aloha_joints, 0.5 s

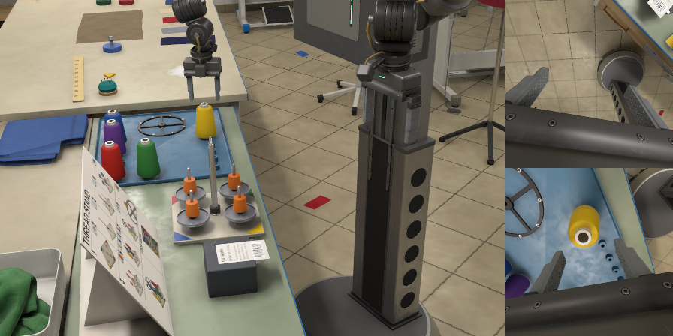R joints 88 78 -120 132 -65 -21 88, 285 -444 156, 0 0 -100, -78 63 0, 72. L joints -14 124 11 125 -66 24 138, 366 477 412, 0 0 -100, 0 -100 0, 110. Torso joints 894. Base. Camera 1231 1393 984, -46 -76 -47, -85 53 -3
[-0.239, 2.172, 0.198, 2.180, -1.146, 0.422, 2.406, 1.00, 1.530, 1.365, -2.097, 2.298, -1.129, -0.371, 1.528, 0.65, 0.894, 0.000, 0.000, 0.000]

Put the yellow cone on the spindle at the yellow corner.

[-0.238, 2.173, 0.198, 2.182, -1.146, 0.421, 2.408, 1.00, 1.530, 1.410, -2.090, 2.277, -1.128, -0.360, 1.464, 0.65, 0.894, 0.000, 0.000, 0.000]
